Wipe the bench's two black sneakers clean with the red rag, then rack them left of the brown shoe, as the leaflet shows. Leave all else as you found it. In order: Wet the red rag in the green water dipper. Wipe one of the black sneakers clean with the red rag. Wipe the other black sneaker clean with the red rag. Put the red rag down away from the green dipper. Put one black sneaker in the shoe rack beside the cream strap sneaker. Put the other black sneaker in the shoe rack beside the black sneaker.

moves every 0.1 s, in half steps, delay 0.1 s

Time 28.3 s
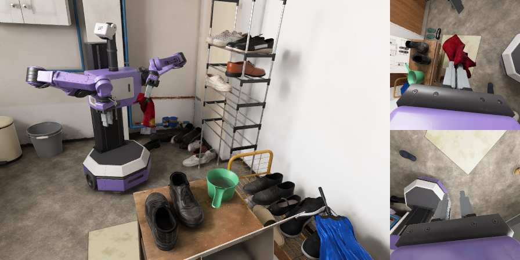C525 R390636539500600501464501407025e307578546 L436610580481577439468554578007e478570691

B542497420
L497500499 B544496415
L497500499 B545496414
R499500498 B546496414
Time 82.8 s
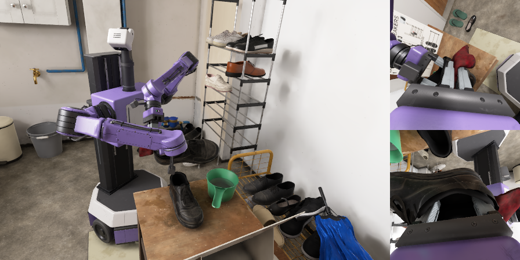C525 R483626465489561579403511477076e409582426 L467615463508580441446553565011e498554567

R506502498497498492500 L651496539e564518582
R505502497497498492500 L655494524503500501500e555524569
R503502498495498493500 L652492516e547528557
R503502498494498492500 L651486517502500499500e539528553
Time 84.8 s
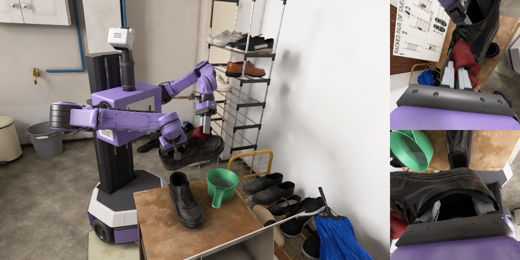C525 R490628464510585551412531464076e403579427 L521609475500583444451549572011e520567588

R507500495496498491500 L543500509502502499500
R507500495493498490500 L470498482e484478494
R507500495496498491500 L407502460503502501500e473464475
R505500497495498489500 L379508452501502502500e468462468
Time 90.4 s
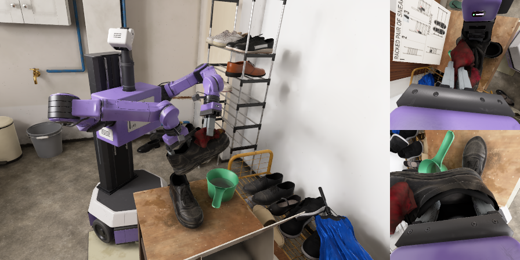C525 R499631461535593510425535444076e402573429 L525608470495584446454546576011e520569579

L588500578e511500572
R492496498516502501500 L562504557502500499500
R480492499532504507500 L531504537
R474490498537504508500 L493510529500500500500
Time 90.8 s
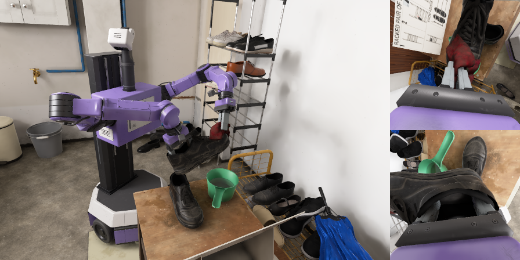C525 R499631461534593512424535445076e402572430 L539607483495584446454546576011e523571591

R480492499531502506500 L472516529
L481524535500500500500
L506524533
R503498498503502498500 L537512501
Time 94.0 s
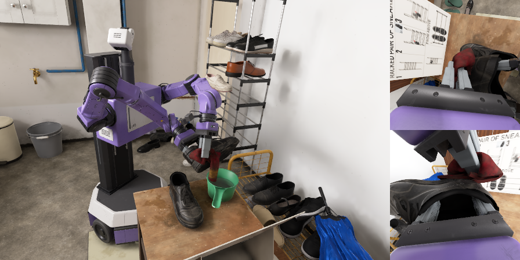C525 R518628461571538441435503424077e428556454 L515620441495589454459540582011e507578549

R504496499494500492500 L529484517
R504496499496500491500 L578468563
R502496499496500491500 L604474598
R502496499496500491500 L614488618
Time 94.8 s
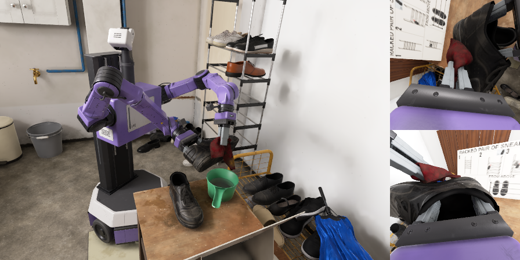C525 R519627461575528439436504423075e430556456 L539615466494587452459542581011e520576569

L598510617
L588530627
L574546628
L548540593
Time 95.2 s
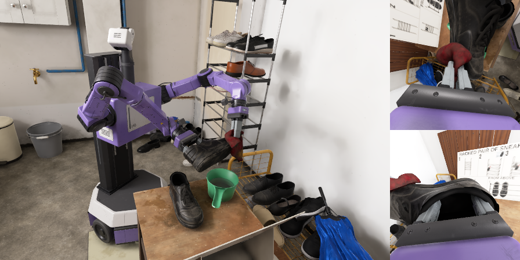C525 R519627461575526439436504423074e430556457 L555617487495588452459541581011e525576585

L523524547
hold
L501504497
hold
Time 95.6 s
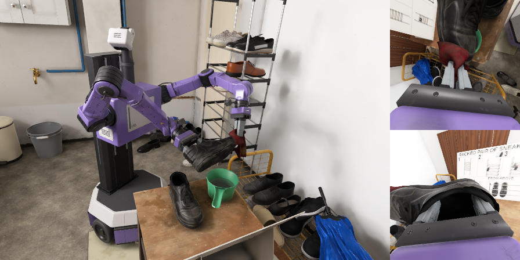C525 R519626460574526438435504424075e431556457 L560621496494588453458541581011e527579596

hold
hold
hold
hold
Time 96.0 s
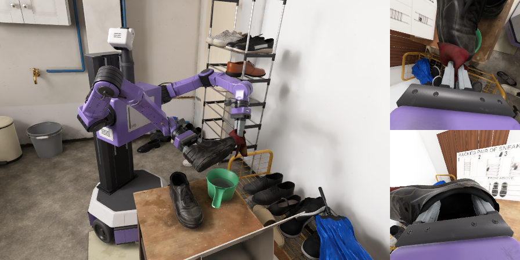C525 R519626460574526438435504424075e431556457 L560621496495588453458541581011e527579595

L477482450
R504500499501500494500 L453464401
L426462369
R503500501 L413478368
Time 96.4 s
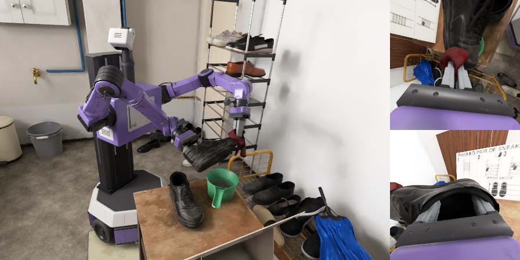C525 R519626460574526438435504424075e431556457 L556617487495588454458540582011e526577590

L403498378
L398510381e463484419
L392514380
L391512378
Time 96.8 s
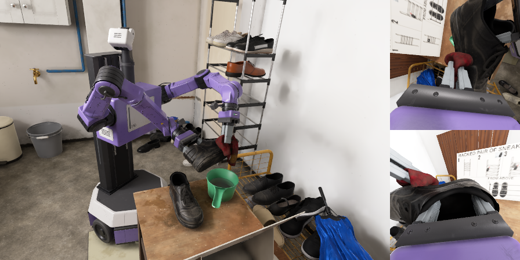C525 R519626460574525438435505424075e431556457 L539616466494589454459540582011e521576572

L386510374
L385514376
L395530395
R502500499 L418540428
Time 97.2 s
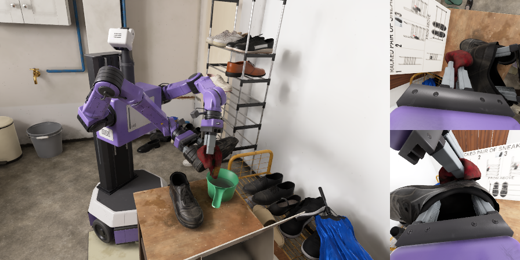C525 R519626460574525438435506424075e431556457 L519618445494589454459540582011e511577554

L473518475
L527484515
L579466562
R502500499501500497500 L606474597e560460600
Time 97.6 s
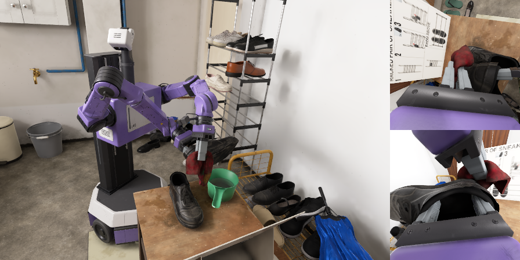C525 R519626460575525438435506424075e431556457 L515619442495588453459541581011e507580548

L615486617
L613492621
L610492616
R502502499 L607492613
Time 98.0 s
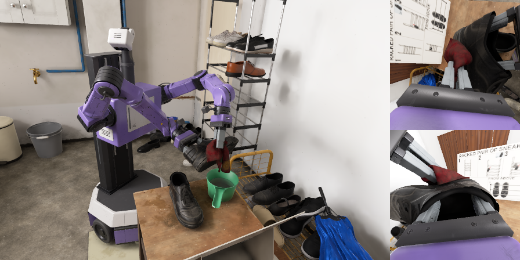C525 R519626460575525438435506424075e431556457 L534616461495588452459541581011e518576565

L602496612
L596504614
L585526623
L568538619
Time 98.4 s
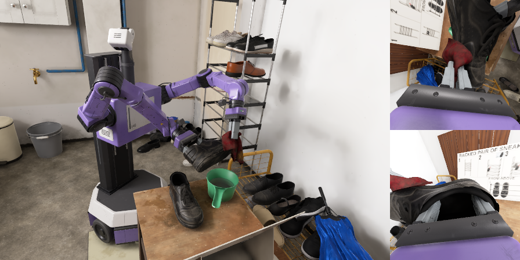C525 R519626460575525439436505424075e431556457 L552615481494588452459541581011e524576581

L514518551e501488560
L458484468
L419466401
L406472375
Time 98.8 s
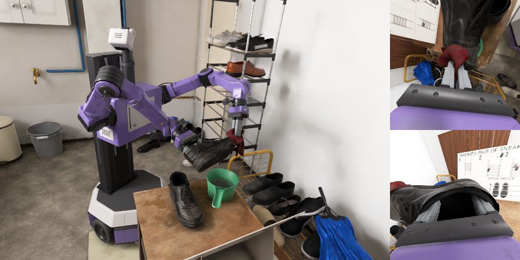C525 R519626461575525438436504424075e430556457 L554617489495588453458541581011e526577592

L405492376
L402506376
R501500502503500498500 L396512375
L394514372
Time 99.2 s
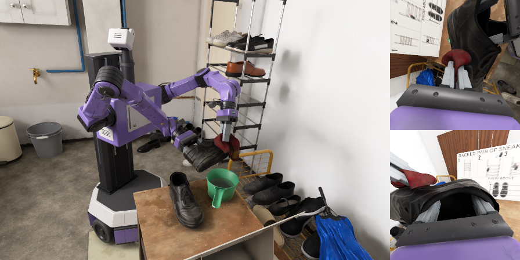C525 R519626460575525438435505424075e431556457 L537615468494589454459540582011e521574575

L387512369
R502500499 L384516371
L393530394
L414540428e457500452
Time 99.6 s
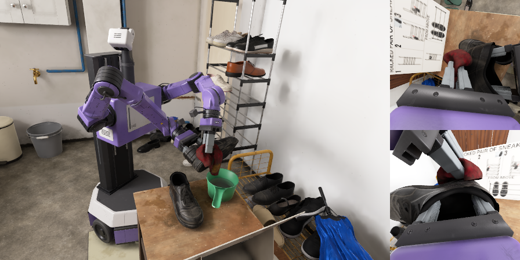C525 R519626460574526438435506424075e430556457 L518617446494589454459540582011e512577555

L464520483
R503500501502500499500 L515488529
L567466573
L597466598
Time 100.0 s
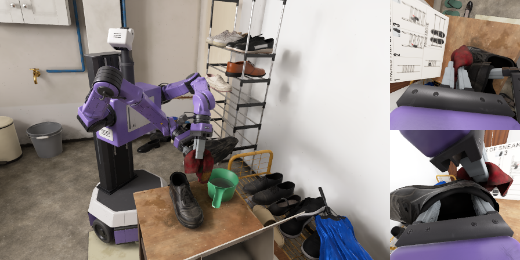C525 R519626461575526439435506424073e430556457 L513619444494588453459541581011e508577551

L616476619
L607484623
R499502498 L600486623
L599488621e530484613
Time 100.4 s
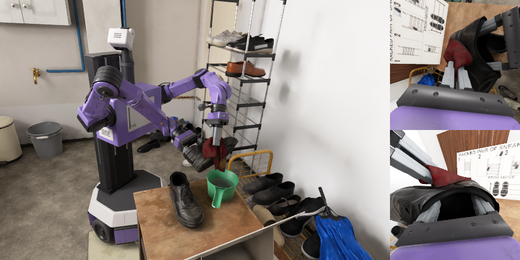C525 R519626460575526439435506424074e430556456 L531615464494588452459541581011e518574568

R500502500503500498500 L595498619e523490611
L588512617
R501500497 L578534612
R501500497502502499500 L564544599
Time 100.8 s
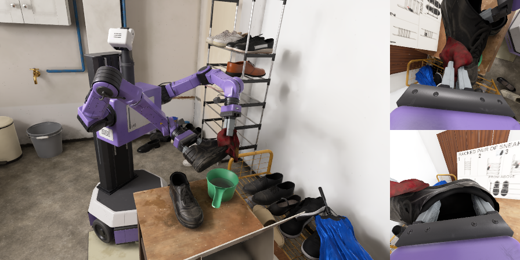C525 R519626460575527439436507424075e430556456 L547614485494588452459541581011e524574587

L516524540
L463492475
L422470415
L411470389
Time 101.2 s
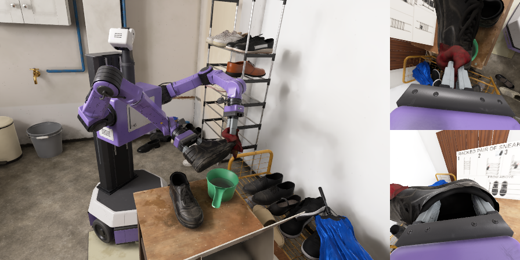C525 R519627460574528439435505424075e430556456 L548617491494588453458541581011e526576596

R503500501504500495500 L410484377
L409498373
Re488496494 L407506370e458486398
L404510369e449490394
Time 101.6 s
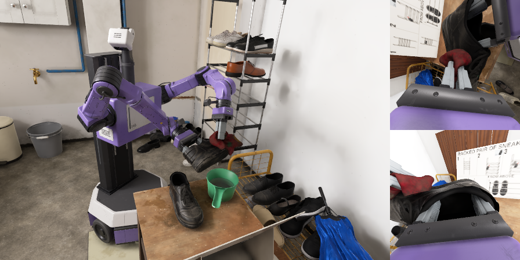C525 R519626460574527439435507424075e430556456 L532614470494589454458540582011e522573579

L398520374
R500502500502500499500 L390534384
L398540405
L417540429
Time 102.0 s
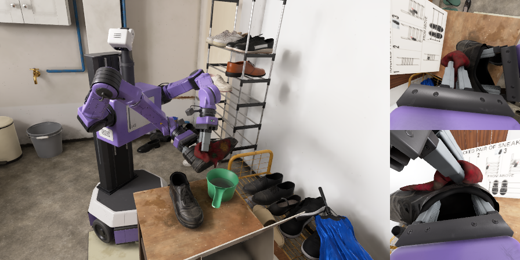C525 R518627460574528438434507425075e429557455 L515617450495589454459540582011e512574559

R506494501501498497500 L446530457
hold
hold
L501504497
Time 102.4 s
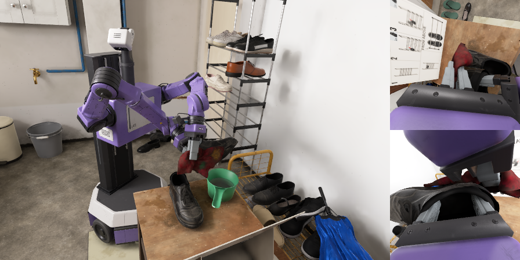C525 R518626460574529439435508425075e429557455 L506622443495588454459540582011e507576551

hold
hold
hold
hold
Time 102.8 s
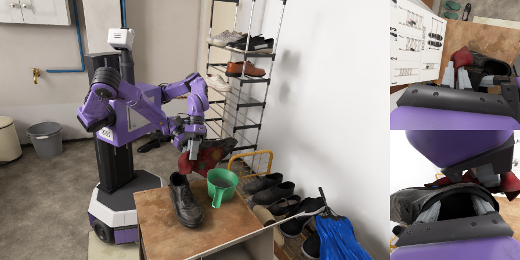C525 R518626460574528439435508425075e429557455 L506622443495588453459541582011e508576551

hold
L518476512
R500502500502498499500 L539454531
L576448567
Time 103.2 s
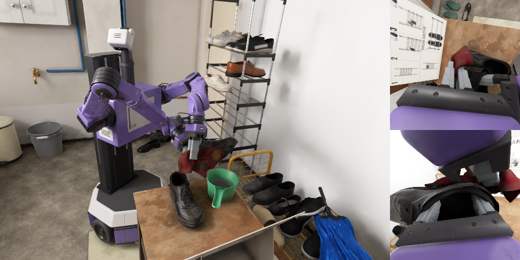C525 R518626460574528439435508425075e429557455 L507620444495588453459541582011e508576551

R500500500 L600466599
R502500499501500497500 L608484620e558470625
L601496627e550474631
L591502627
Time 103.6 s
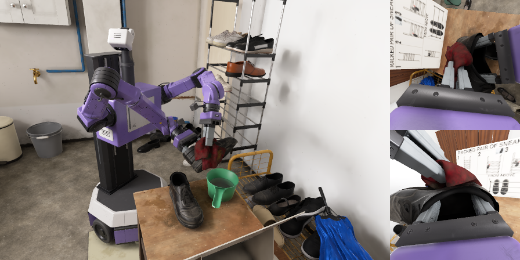C525 R518626460575529440436508424075e428557454 L523614461494588452459541581011e516572566

L587506625
L589514621
R502500499503502498500 L590524615
L586534606
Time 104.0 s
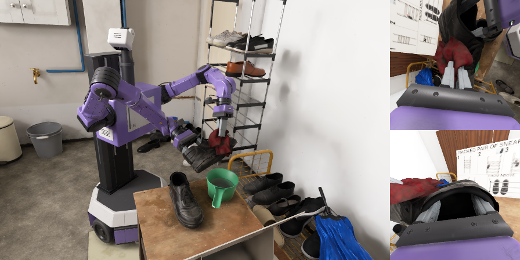C525 R518627460575529440436507424075e429557454 L538614482494588452459542581011e523572586

L573538588
L520518532
L462496470
R499498498 L419482418
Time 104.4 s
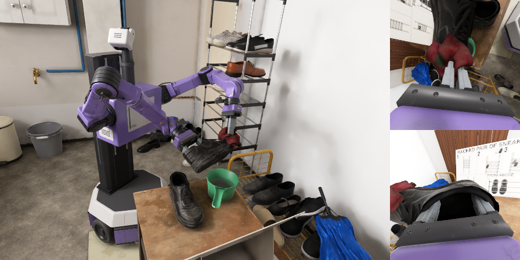C525 R518627460573530439435506424075e429556455 L547618495494588452458541581011e526576599

L404482394
L409482383e470466414
R503500501503498498500 L414484380
R503500501 L418488374
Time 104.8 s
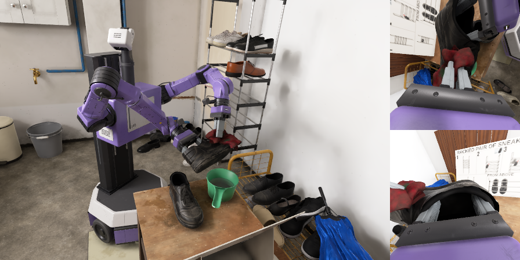C525 R518627460574529439435508425075e428556455 L532614477494589454458540582011e523572586

R502500499503500498500 L417494370
L406504368
L395512373
L397532401
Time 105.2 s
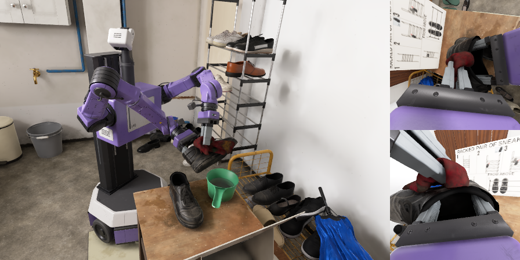C525 R518627460574530440435509425075e428556454 L516613455494589454459540582011e515571565

L418540438
L468514486
R503500501502500499500 L520476525e509470538
L571458567498500501500e532462578
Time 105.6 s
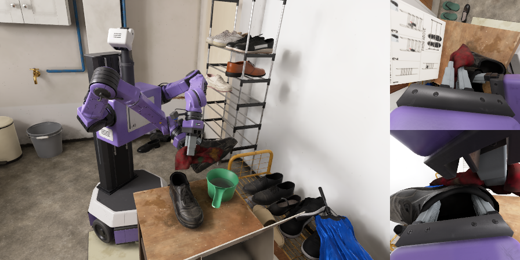C525 R518627460574530440435509425075e428556454 L504617446495588453459541582011e508574553

R500500500 L600470599
R500502500 L604492618
R502502499502500499500 L593506623
L583518623
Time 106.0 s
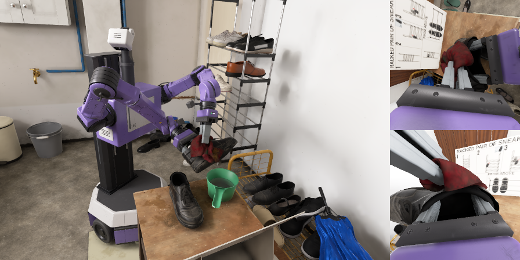C525 R518627460574530440435509425075e428556454 L519612462494588452458541581011e516570568

R499500498503500498500 L580524619
L587526615
L592526611
L595530602e511512592
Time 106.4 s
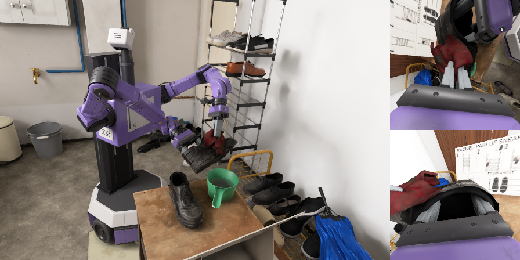C525 R518627460574532440435509424075e428556454 L533615483494587452459542581011e523572588

R502498499 L583532584
L521514517
L451492447
L402476397
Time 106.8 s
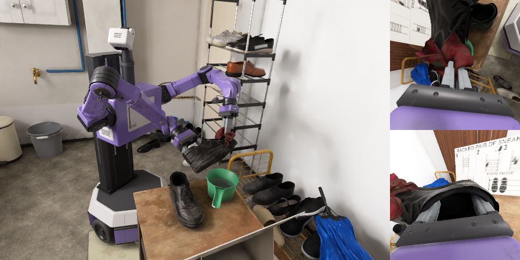C525 R518627460573532439434508425075e428556454 L544619494494588452458541581011e525575600

R499498498505498497500 L393476387
L408478396
L420480402
L431482397
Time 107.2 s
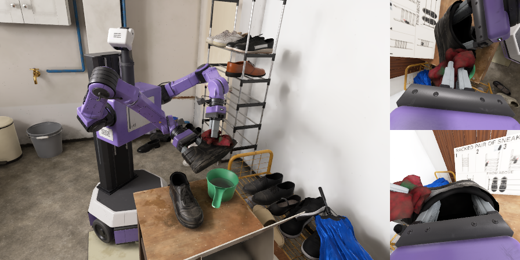C525 R517627459573532440434509425075e427556454 L526614476495588454458540582011e522570585

L432490389
R500502500 L421498382e446490401
R500502500503500498500 L403508385e438492404
L399522407e445494424
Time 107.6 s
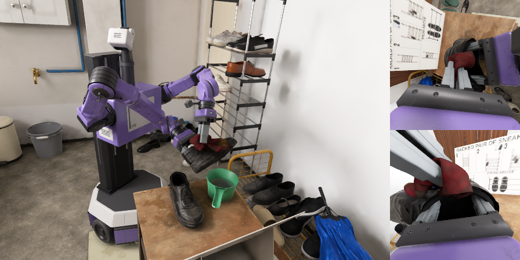C525 R517627460573532440435510425075e427556453 L513612457494589454458540582011e515570567

L416534439
L471514483
L529484521
L580470559
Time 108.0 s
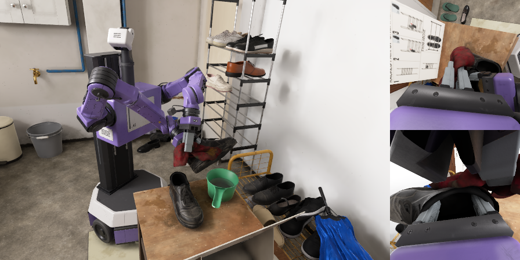C525 R517627460573532440435511425075e427556453 L501615448495588453458540581011e508571556

R502502499502500499500 L602480587
L595496605
L575506608
L565514601e531488608
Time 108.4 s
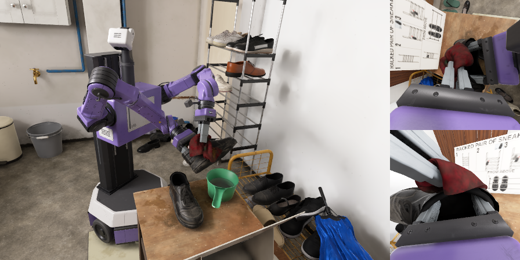C525 R517627460573533441435510425074e427556453 L517612463494588452458541581011e516570569

L568520591
R502500499503500498500 L579524589
R502500499 L589526594
L602526605
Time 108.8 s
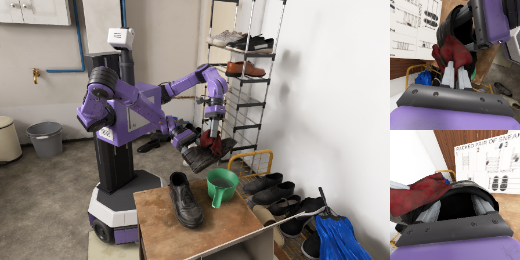C525 R517627460573534441435510425074e427556453 L529614479494588452459542581011e522570585

L605526605
L577520576
L541512538
R499500498
